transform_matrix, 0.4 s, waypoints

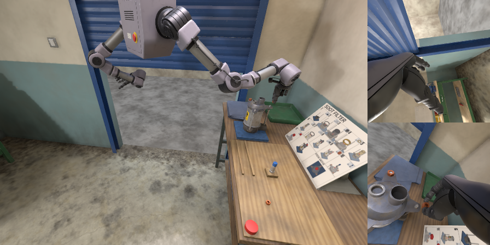R 600 -449 1102, 0 0 -100, 84 54 0, 4, tips 15 32 124, 21 58 126, 5 45 63, -12 43 56, -28 40 51. L -87 464 1054, -83 26 -49, -21 -96 -16, 96, tips 15 12 123, 26 -105 124, 5 -106 125, -16 -106 122, -40 -102 103. Base. Camera -399 -910 1543, 48 69 -54, 83 -56 1
right matrix: -0.541 0.841 0.003 0.600 0.841 0.541 0.002 -0.449 0.000 0.004 -1.000 1.102; gripper: 0.004; thumb: 0.015 0.032 0.124; index: 0.021 0.058 0.126; middle: 0.005 0.045 0.063; ring: -0.012 0.043 0.056; little: -0.028 0.040 0.051
left matrix: 0.514 -0.210 -0.832 -0.087 0.029 -0.965 0.261 0.464 -0.857 -0.159 -0.489 1.054; gripper: 0.096; thumb: 0.015 0.012 0.123; index: 0.026 -0.105 0.124; middle: 0.005 -0.106 0.125; ring: -0.016 -0.106 0.122; little: -0.040 -0.102 0.103
base: 0.000 0.000 0.000

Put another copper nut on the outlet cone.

right matrix: -0.540 0.842 0.004 0.593 0.842 0.540 0.001 -0.438 -0.001 0.004 -1.000 1.089; gripper: 0.000; thumb: 0.017 0.045 0.120; index: 0.020 0.044 0.120; little: -0.027 0.040 0.051
left matrix: 0.514 -0.210 -0.832 -0.087 0.029 -0.965 0.261 0.464 -0.857 -0.159 -0.490 1.054
